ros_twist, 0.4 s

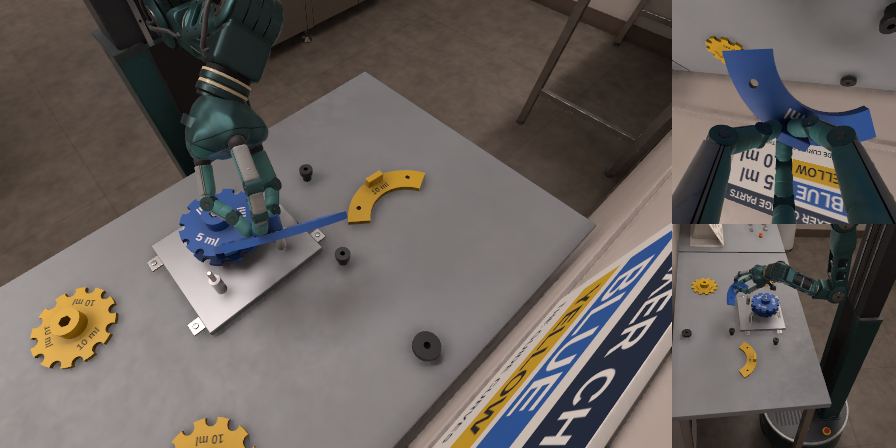R 414 -124 200, 76 -28 -59, 48 85 22, 9, tips 0 -12 150, 11 7 151, -11 7 151. Base. Camera 663 -193 575, -42 32 -85, 65 76 -3

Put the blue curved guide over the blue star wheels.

twist: {linear: {x: -0.037, y: -0.039, z: -0.014}, angular: {x: -0.68, y: 0.88, z: 0.76}}
gripper: {position: 0.029}
thumb: {thumb_x: 0.000, thumb_y: 0.000, thumb_z: 0.000}
index: {index_x: -0.003, index_y: 0.001, index_z: -0.002}
middle: {middle_x: 0.003, middle_y: 0.001, middle_z: 0.001}
cmd_vel: {linear: {x: 0.000, y: 0.000}, angular: {z: 0.000}}
